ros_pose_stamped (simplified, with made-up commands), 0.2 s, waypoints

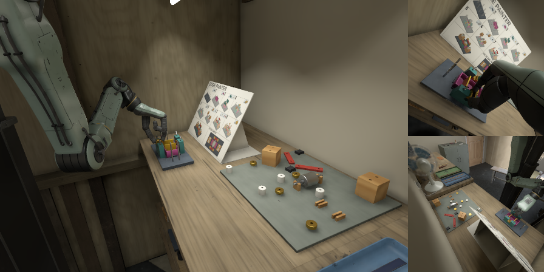R 251 430 919, 8 -14 -99, 96 26 4, 9, tips 20 35 148, 21 72 150, 9 54 76, -13 52 67. Base. Camera 383 -501 1277, 6 93 -37, 99 -9 -7
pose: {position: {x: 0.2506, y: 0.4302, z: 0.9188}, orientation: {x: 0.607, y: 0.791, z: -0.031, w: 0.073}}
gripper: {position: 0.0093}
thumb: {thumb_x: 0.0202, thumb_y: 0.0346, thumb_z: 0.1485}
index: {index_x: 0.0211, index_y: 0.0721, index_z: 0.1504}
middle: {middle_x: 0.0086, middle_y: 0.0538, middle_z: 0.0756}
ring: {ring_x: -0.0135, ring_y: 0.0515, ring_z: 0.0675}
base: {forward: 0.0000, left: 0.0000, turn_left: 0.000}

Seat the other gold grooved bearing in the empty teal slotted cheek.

pose: {position: {x: 0.2509, y: 0.4294, z: 0.9137}, orientation: {x: 0.607, y: 0.791, z: -0.031, w: 0.073}}
gripper: {position: 0.0000}
thumb: {thumb_x: 0.0213, thumb_y: 0.0458, thumb_z: 0.1457}
index: {index_x: 0.0232, index_y: 0.0616, index_z: 0.1472}
middle: {middle_x: 0.0085, middle_y: 0.0540, middle_z: 0.0762}
ring: {ring_x: -0.0134, ring_y: 0.0507, ring_z: 0.0680}
